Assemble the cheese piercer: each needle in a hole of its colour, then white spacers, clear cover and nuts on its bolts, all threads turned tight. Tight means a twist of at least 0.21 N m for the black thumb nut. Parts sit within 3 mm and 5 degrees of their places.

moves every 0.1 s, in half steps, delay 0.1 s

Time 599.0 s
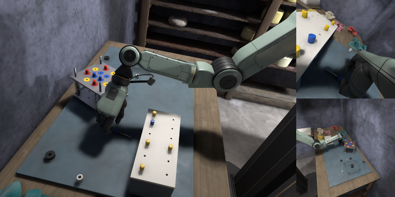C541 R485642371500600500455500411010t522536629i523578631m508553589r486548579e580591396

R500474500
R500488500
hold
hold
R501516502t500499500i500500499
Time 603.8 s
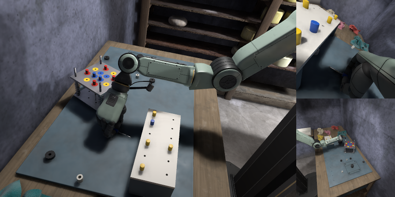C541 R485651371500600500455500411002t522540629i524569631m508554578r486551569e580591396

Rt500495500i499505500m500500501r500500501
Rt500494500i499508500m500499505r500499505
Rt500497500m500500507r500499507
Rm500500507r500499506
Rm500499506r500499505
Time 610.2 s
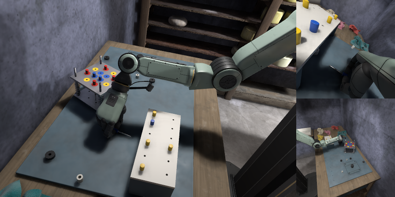C541 R485651371500600500455500411001t522541628i525568631m508553578r486551569e579591396

Rt500499500
Rt500499500i500501500
Rt500496500i499506500m500499505r500499504
Rt500495500i499508500m500500507r500499506
Rt500497500i499506500m500500507r500498508
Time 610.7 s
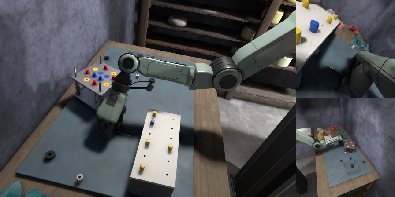C541 R485651371500600500455500411006t522538628i524573630m508552581r486550571e579591396

Rm500500506r500499506
Rr500499504
Rm500500503r500500502
hold
Rr500500501
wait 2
R500498500
R500486500
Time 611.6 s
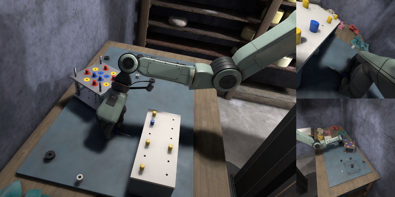C541 R485651371500600500455500411010t522536628i524577631m508552590r487548580e579591396

R500470500
R501458502
R501452502
R500456500
R499466498
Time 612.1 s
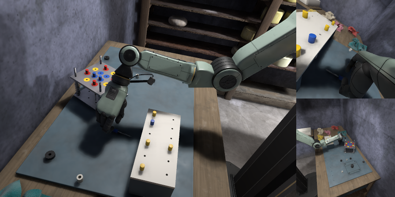C541 R485642372500600500455500411010t522536628i524577631m508552590r487548580e580591396

R500482500
R500494500
hold
hold
R500516500500498500500t501499500i500501500
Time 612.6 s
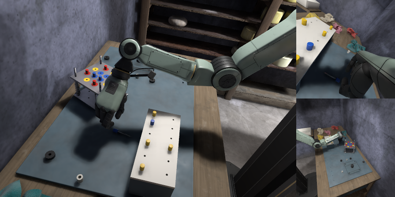C541 R485637371500600500455500411010t522536628i524577631m508552590r487548580e579591396

R501532502500494500500
R501540502500492500500t500499500
R500540500500492500500
R500536500
R500530500
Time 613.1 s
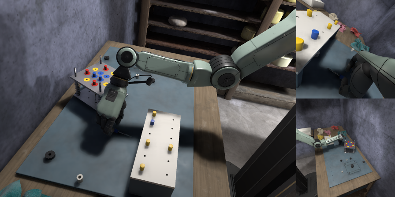C541 R485646372501600500460500408011t522535628i524578631m508553590r487548580e578590396

R500524500
R500518500
R500508500
hold
hold
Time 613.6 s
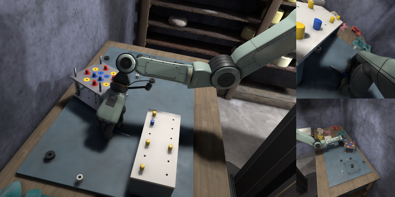C541 R485651372500600500460500408011t522535628i524578631m508553590r487548580e578590396

Rt500501501i500498500
Rt500504500i500495500
hold
Rt500503500i501495500
Rt500502500i501495500
Ri501495500
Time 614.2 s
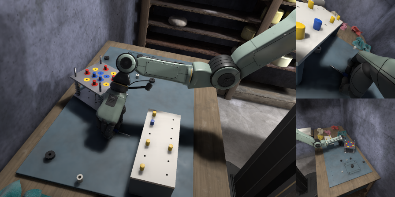C541 R485651372500600500460500408004t522539629i524572631m508553590r487548580e578590396

Rt500502500i500495500
Rt500503500i500495500
Rt500500499i500499499
Rt500502498i500498498m500500498r500500498
R501500502m500499496r500500496
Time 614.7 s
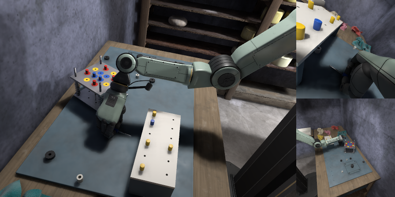C541 R485651372500600500460500408001t522540629i524568631m508553590r487548580e578590396

R500492500t501504499i501496499
R500482500m500500496r500500496
R500478500m500500496r500500497
R500478500t500504499m500500496r500500497
R500472500i500496498m500500496r500501497
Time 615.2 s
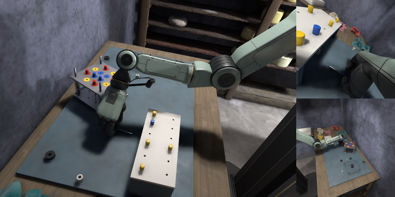C541 R485648372500600500460500408000t522541628i525567631m508552583r487548574e578590396

R500468500500502500500m500500497r500501497
R500474500500506500500
R502486499500508500500m500501498r500501498
R500512497500506500500
R499534498500504500500
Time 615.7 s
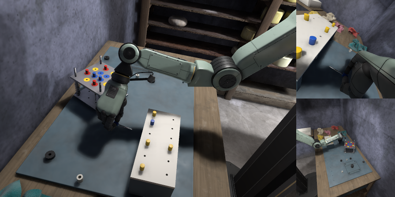C541 R485642372500600500456500410000t522541629i525567631m508553579r486550570e579591396

R500534500
R500524500
R500520500
R500518500
R500510500
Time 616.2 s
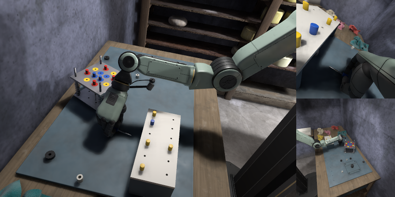C541 R485650371500600500455500411000t522541629i525567631m508553578r486550569e580591396

hold
R500500500
hold
Rt501503499i501497499r500501500
Rt500501500i500499500r500501500
Rt500499500i500501500r500499500
Rr500499500
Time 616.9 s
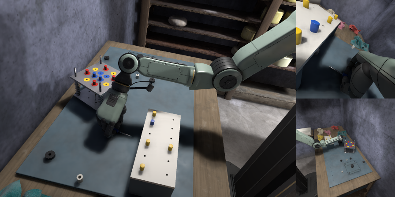C541 R485651371500600500455500411001t522540629i525567631m508553578r486551569e580591396

Ri500501499
Rt500499500
Rt500497500i499503500
Rt500493500i499508500m500499503r500499503
Rt500495500i499508500m500499507r500499506
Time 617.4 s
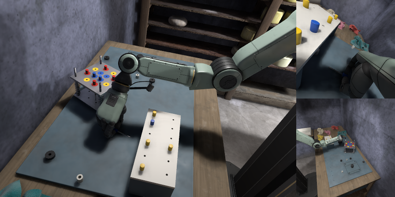C541 R485651371500600500455500411004t522538629i524569631m508553578r486550569e580591396

Rt500499500m500500507r500499507
Rm500500507r500500506
Rr500500504
Rm500500503
Rr500500501
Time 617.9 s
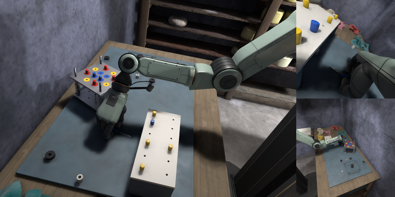C541 R485651371500600500455500411010t522535629i523577631m508552588r487549578e580591396

Rr500500501
hold
R500496500
R500484500
R500472500
R500460500
R500452500
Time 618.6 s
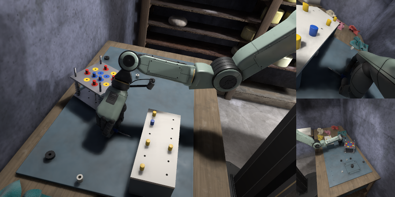C541 R485647371500600500455500411010t522535629i523578631m508552589r487549580e580591396

R500456500
R500466500
R500480500
hold
hold
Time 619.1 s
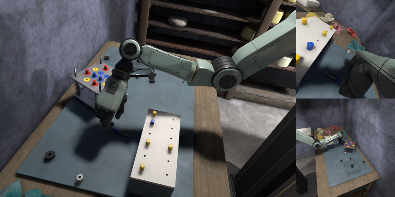C541 R485637371500600500455500411011t522535629i523578631m508552589r487549580e579591396

hold
R498516501500498500500t500499500i500501500
R498532501500494500500
R500540503500492500500
R498540501500492500500
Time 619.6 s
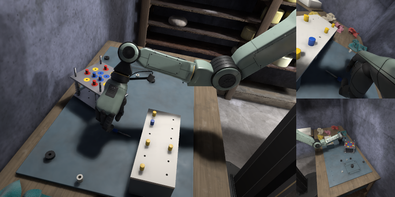C541 R485642372500600500458500409012t522534629i523578631m508552589r487549580e578590396

R500538500
R500532500
R500524500
R500516500
R500508500
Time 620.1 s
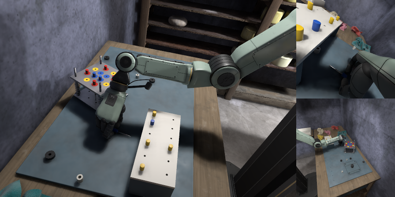C541 R485651372500600500460500408012t522534629i523578631m508552589r487549580e577589396

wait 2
Rt500502500i500498500
Rt501505500i501495500
hold
Rt500503500i500495500
Ri500495500
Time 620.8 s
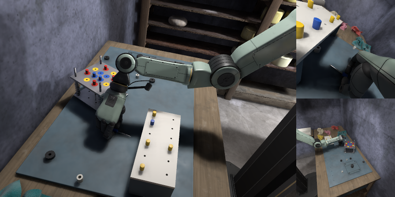C541 R485651372500600500460500408006t522538629i524574631m508552589r487549580e577589396

Rt500501500i501495500
Rt500502500i501495500
Rt500503500i501495500
Rt500500499i500499499
Rt500502498i500498498m500500498r500500498
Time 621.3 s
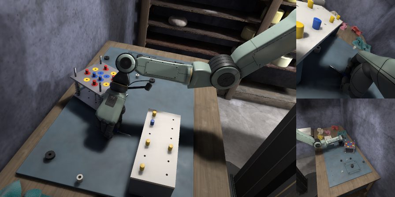C541 R485651372500600500460500408001t522540629i525568631m508552589r487549580e577589396

R501500502t500503498i500497498m500500496r500500496
R500490500t501504499
R500482500i501496499m500500496r500500497
R500478500t501504499m500500496r500500497
R500478500m500500496r500500497
